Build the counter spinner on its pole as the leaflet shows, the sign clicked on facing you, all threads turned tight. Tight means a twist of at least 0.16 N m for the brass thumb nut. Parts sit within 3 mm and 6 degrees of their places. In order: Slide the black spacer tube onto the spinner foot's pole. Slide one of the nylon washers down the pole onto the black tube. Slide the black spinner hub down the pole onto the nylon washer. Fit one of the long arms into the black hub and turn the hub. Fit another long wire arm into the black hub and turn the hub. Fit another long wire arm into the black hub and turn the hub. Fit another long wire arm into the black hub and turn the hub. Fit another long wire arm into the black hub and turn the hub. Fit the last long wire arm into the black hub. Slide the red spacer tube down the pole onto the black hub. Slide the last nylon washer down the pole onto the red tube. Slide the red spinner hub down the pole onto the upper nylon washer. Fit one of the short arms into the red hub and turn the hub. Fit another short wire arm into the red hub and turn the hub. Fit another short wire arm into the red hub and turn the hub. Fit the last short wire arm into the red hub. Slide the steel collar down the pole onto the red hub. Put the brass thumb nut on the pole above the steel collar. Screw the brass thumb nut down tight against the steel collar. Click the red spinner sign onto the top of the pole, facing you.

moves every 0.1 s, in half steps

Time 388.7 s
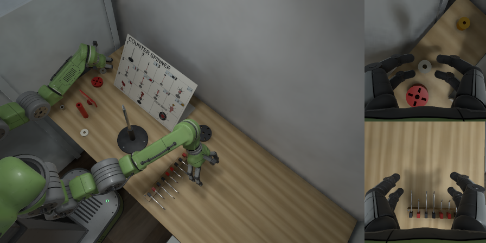C564 R541740310539587469439500421103t518440647i518559647m482559647r482441647e451707295 L410765458500588547600500500040t518528630i518472630m482472630r482528630e362724369

hold
L497506501
L496516505
L497526507
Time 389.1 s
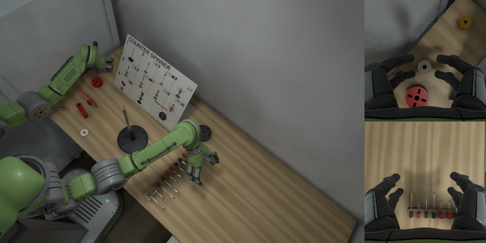C564 R541740310539587469439500421103t518440647i518559647m482559647r482441647e450707295 L410766458500588547600500500040t518528630i518472630m482472630r482528630e362724369

L498532510
L498530506
L497524501
L498516499
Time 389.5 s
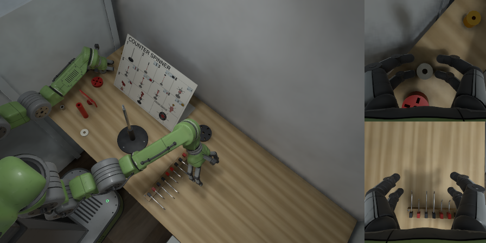C564 R541740310539587469439500421103t518440647i518559647m482559647r482441647e450707295 L410773460500588547600500500040t518528630i518472630m482472630r482528630e362725370

L498510499
hold
hold
hold
Lt500494500i500505500m500505500r500495500
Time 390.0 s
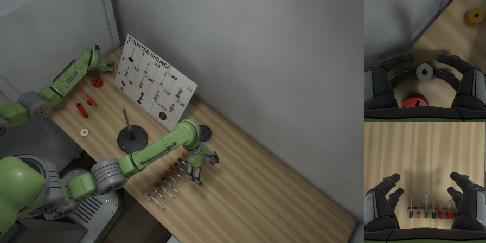C564 R541740310539587469439500421103t518440647i518559647m482559647r482441647e450707295 L410774460500588547600500500039t518528630i518472630m482472630r482528630e362726370

hold
Li500505500m500505500
Lt500498500i500505500m500505500r500495500
Lm500500501r500500501
